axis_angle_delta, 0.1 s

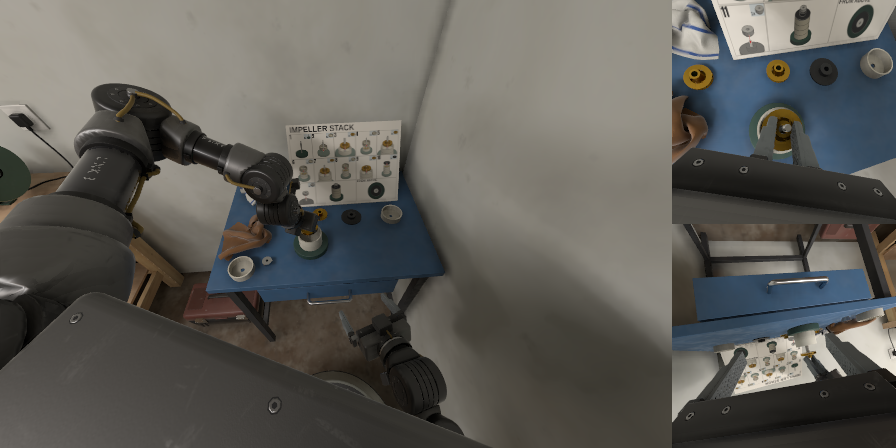R 346 19 870, 67 57 -47, -65 76 0, 110. L 526 245 920, 55 -3 -84, -4 -100 0, 21. Base. Head 18 50. Camera 123 24 1457, 61 20 -77, 31 -95 0

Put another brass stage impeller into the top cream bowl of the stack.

right position: 0.0 0.0 0.0
left position: 0.0 0.0 -0.6; rotation: 0.35 -0.74 -0.58 0.1; gripper: 1.5
base: 0.0 0.0 0.0
